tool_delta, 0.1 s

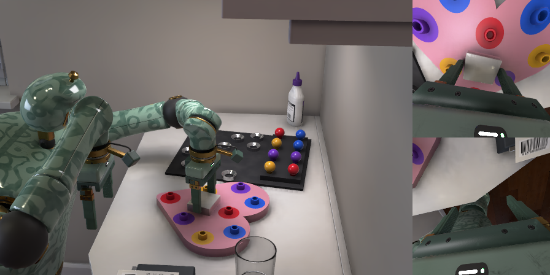R -230 648 982, 0 100 0, -12 0 -99, 110. L -10 762 1188, 1 100 1, -41 1 -91, 79. Base. Camera 808, 0 44 90, 100 1 0

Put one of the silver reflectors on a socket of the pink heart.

R500500500 L500500496500500499506 B500500500
